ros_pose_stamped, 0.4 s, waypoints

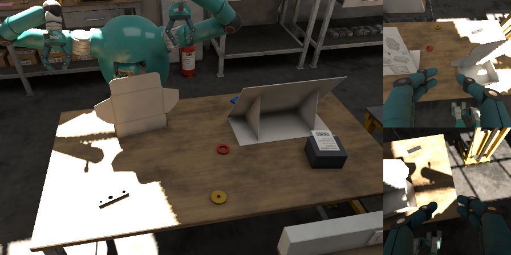R 400 -259 260, 57 0 -82, -1 -100 0, 36, tips 0 -27 145, 12 26 147, -12 26 147. L 402 258 357, 57 1 -82, 0 -100 -1, 36, tips 0 27 145, 12 -26 147, -12 -26 146. Base. Camera 1550 228 902, -75 5 -66, 6 100 0
right_pose: {position: {x: 0.4004, y: -0.2590, z: 0.2605}, orientation: {x: -0.954, y: 0.005, z: -0.301, w: 0.000}}
right_gripper: {position: 0.0361}
right_thumb: {thumb_x: 0.0000, thumb_y: -0.0271, thumb_z: 0.1451}
right_index: {index_x: 0.0115, index_y: 0.0262, index_z: 0.1465}
right_middle: {middle_x: -0.0115, middle_y: 0.0259, middle_z: 0.1470}
left_pose: {position: {x: 0.4023, y: 0.2585, z: 0.3571}, orientation: {x: -0.954, y: -0.001, z: -0.299, w: 0.003}}
left_gripper: {position: 0.0360}
left_thumb: {thumb_x: 0.0000, thumb_y: 0.0270, thumb_z: 0.1453}
left_index: {index_x: 0.0115, index_y: -0.0260, index_z: 0.1469}
left_middle: {middle_x: -0.0115, middle_y: -0.0262, middle_z: 0.1464}
base: {forward: 0.0000, left: 0.0000, turn_left: 0.000}

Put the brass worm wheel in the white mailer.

right_pose: {position: {x: 0.4006, y: -0.2594, z: 0.2601}, orientation: {x: -0.954, y: 0.005, z: -0.300, w: 0.000}}
right_gripper: {position: 0.0363}
right_thumb: {thumb_x: 0.0000, thumb_y: -0.0277, thumb_z: 0.1450}
right_index: {index_x: 0.0115, index_y: 0.0266, index_z: 0.1470}
right_middle: {middle_x: -0.0115, middle_y: 0.0260, middle_z: 0.1470}
left_pose: {position: {x: 0.4021, y: 0.2578, z: 0.3569}, orientation: {x: -0.954, y: -0.001, z: -0.300, w: 0.003}}
left_gripper: {position: 0.0358}
left_thumb: {thumb_x: 0.0000, thumb_y: 0.0264, thumb_z: 0.1456}
left_index: {index_x: 0.0115, index_y: -0.0261, index_z: 0.1468}
left_middle: {middle_x: -0.0115, middle_y: -0.0261, middle_z: 0.1463}
base: {forward: 0.0333, left: 0.0610, turn_left: -0.217}
